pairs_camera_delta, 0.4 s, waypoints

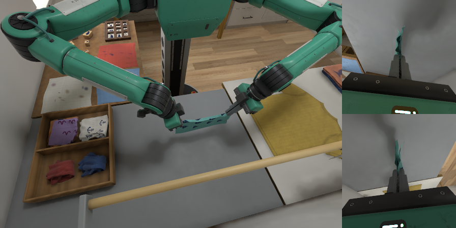R 34 32 637, 37 36 85, -23 -85 46, 3. L 245 -8 669, -45 52 73, 25 86 -46, 3. Base. Camera 719, 3 -52 -85

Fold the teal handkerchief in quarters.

R: position x=-11 y=-42 z=+26 rotation rx=+2.9 ry=-0.6 rz=+0.6 grip=+1 | L: position x=-11 y=-42 z=+25 rotation rx=+3.1 ry=-0.1 rz=+0.7 grip=+1 | base forward=+0 left=+0 turn_left=+0.0
